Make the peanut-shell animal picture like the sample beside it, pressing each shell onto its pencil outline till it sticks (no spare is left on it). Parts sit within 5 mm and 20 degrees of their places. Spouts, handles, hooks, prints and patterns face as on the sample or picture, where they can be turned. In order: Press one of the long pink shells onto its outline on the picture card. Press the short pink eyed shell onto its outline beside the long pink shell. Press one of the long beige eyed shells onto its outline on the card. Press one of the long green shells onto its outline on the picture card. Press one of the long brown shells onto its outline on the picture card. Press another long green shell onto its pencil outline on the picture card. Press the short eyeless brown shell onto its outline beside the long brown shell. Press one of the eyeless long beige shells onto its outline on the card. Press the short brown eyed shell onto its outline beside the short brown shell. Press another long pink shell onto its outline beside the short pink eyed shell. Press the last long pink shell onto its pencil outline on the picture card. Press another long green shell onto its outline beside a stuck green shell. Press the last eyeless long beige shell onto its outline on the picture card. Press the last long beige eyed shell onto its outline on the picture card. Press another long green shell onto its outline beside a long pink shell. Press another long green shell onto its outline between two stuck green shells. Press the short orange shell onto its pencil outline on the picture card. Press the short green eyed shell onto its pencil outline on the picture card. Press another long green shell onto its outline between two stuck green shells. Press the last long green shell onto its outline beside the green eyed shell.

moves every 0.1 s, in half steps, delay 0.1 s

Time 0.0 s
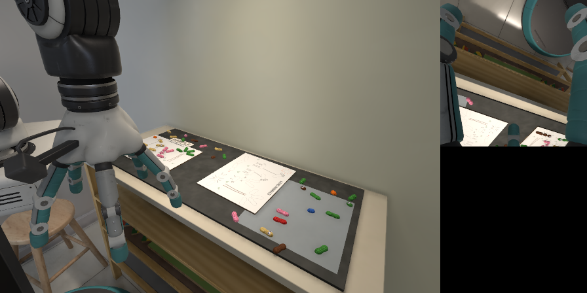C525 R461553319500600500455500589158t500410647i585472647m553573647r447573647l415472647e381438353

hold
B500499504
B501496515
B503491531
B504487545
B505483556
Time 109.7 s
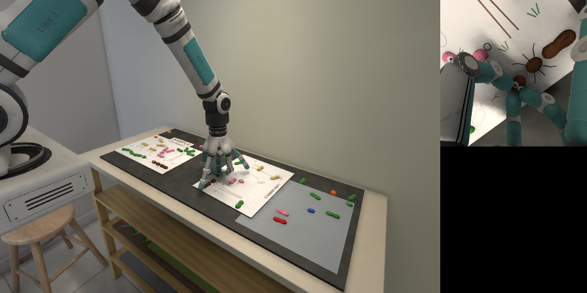C525 R501604420506600493436510576012t500485633i603466637m509512633r493510632l397467637e446463384

hold
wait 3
R498506501496500497500
R495512503494502494500
R495512503495502496500
R496508500
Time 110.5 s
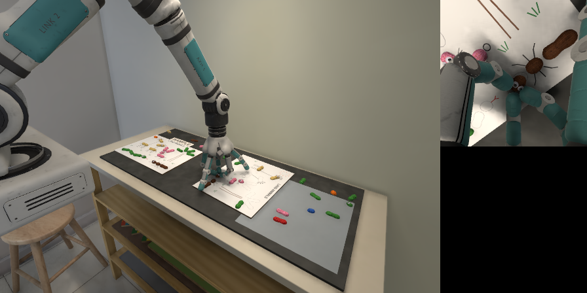C525 R501605421509599490437513576012t500485633i603466637m509512633r493510632l397467637e446464386

R499506498
hold
hold
hold
Rt500501500i502499498m499498499
Rt500499500i501500500m500499500
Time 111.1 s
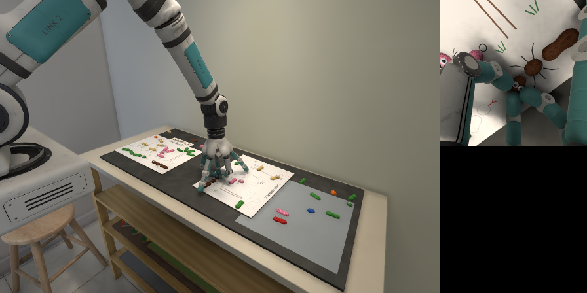C525 R500607421509599489437514576012t500485633i603466637m509512633r493510632l397467637e446465386

Rm500501500r500501500
Rm501502500r499501500
Rt500497500i503499497m502503500r497503500l497499498
Ri506498495r497504501l494498496
Ri507498494l493498494
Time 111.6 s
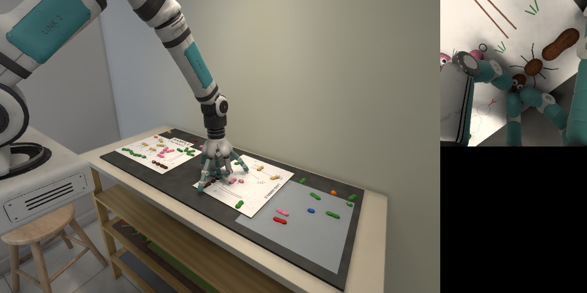C525 R500607421509599489437514576016t500483633i604466637m510514633r491511632l395466636e446465386

Ri507498494l494498495
Rm500500499l497499497
R499496498
R499492498i502499498l496499496
R499488498
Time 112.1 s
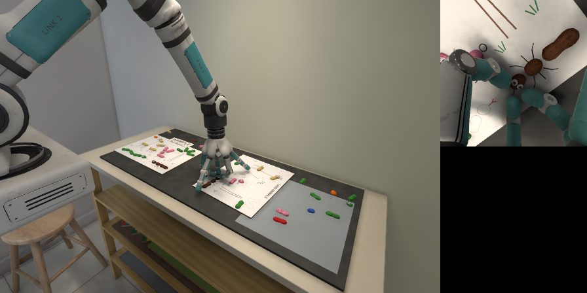C525 R500606421509599489437514576020t500482633i612464630m510514633r490514633l390465632e446465386

R499486494
R498488488
R499492482l496498496
R499496482
R500498487l497499497
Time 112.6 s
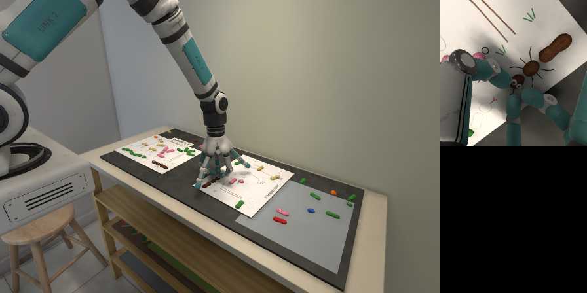C525 R500604419509599489437514576020t500482633i613463629m510514632r490514633l389464631e445463384

Rl499500499
hold
hold
R504500495
R508502493
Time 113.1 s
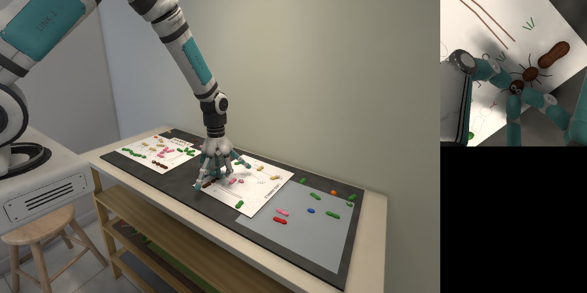C525 R501604417509599489437514576020t500482633i613463629m510514632r490514633l388464631e445463384

R508504493l498499498
R506506494
R503508496
R499508498l500500499
R499508498
